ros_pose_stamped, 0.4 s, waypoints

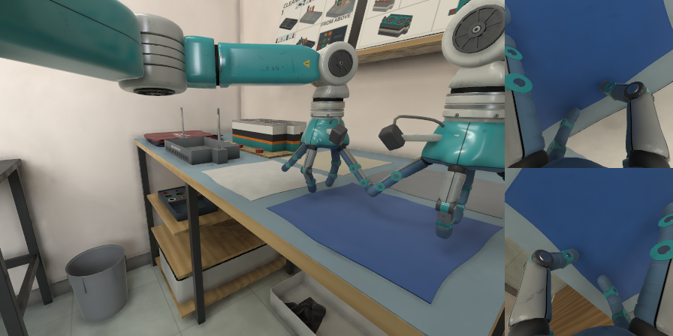R 517 32 35, 0 0 -100, 98 -19 0, 39, tips 0 -27 123, 96 0 108, 0 26 123, -96 0 108. L 575 226 29, 0 0 -100, -98 19 0, 40, tips 0 27 123, 96 0 109, 0 -26 123, -96 0 109. Base. Head 39 15. Camera 151 59 177, 75 61 -26, 63 -78 0
right_pose: {position: {x: 0.5171, y: 0.0318, z: 0.0346}, orientation: {x: -0.772, y: -0.636, z: 0.000, w: 0.001}}
right_gripper: {position: 0.0392}
right_thumb: {thumb_x: 0.0000, thumb_y: -0.0266, thumb_z: 0.1231}
right_index: {index_x: 0.0962, index_y: 0.0000, index_z: 0.1084}
right_middle: {middle_x: 0.0000, middle_y: 0.0260, middle_z: 0.1227}
right_ring: {ring_x: -0.0962, ring_y: 0.0000, ring_z: 0.1084}
left_pose: {position: {x: 0.5751, y: 0.2264, z: 0.0285}, orientation: {x: 0.636, y: -0.772, z: 0.000, w: 0.002}}
left_gripper: {position: 0.0401}
left_thumb: {thumb_x: 0.0000, thumb_y: 0.0271, thumb_z: 0.1233}
left_index: {index_x: 0.0961, index_y: 0.0000, index_z: 0.1087}
left_middle: {middle_x: 0.0000, middle_y: -0.0264, middle_z: 0.1233}
left_ring: {ring_x: -0.0961, ring_y: 0.0000, ring_z: 0.1087}
base: {forward: 0.0000, left: 0.0000, turn_left: 0.000}
head: {pan: 0.679, tilt: 0.261}

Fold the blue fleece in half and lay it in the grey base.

right_pose: {position: {x: 0.5175, y: 0.0320, z: 0.0192}, orientation: {x: -0.771, y: -0.636, z: 0.000, w: 0.001}}
right_gripper: {position: 0.0396}
right_thumb: {thumb_x: 0.0000, thumb_y: -0.0265, thumb_z: 0.1231}
right_index: {index_x: 0.0961, index_y: 0.0000, index_z: 0.1076}
right_middle: {middle_x: 0.0000, middle_y: 0.0263, middle_z: 0.1228}
right_ring: {ring_x: -0.0961, ring_y: 0.0000, ring_z: 0.1076}
left_pose: {position: {x: 0.5753, y: 0.2266, z: 0.0135}, orientation: {x: 0.636, y: -0.772, z: 0.000, w: 0.002}}
left_gripper: {position: 0.0404}
left_thumb: {thumb_x: 0.0000, thumb_y: 0.0270, thumb_z: 0.1234}
left_index: {index_x: 0.0968, index_y: 0.0000, index_z: 0.1089}
left_middle: {middle_x: 0.0000, middle_y: -0.0270, middle_z: 0.1236}
left_ring: {ring_x: -0.0968, ring_y: 0.0000, ring_z: 0.1089}
